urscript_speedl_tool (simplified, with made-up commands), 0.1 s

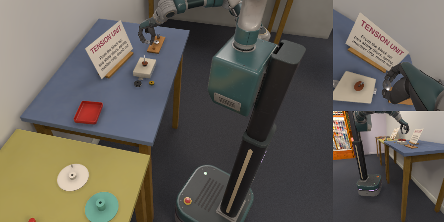R -84 785 1243, 0 100 0, -87 1 50, 25, tips 15 27 124, 24 67 125, 6 68 125, -10 41 60, -21 40 54. Base. Camera 1798, 1 72 69, 100 -1 0

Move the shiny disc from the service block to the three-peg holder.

speedl(in_tool([-0.219, 0.072, 0.067, 0.00, 0.00, 0.00]), a=5)
rq_move(228)
set_thumb([0.000, 0.000, 0.000])
set_index([0.000, 0.000, 0.000])
set_middle([0.000, 0.000, 0.000])
set_ring([0.000, 0.000, 0.000])
set_little([0.000, 0.000, 0.000])
set_base([0.000, 0.000, 0.00])
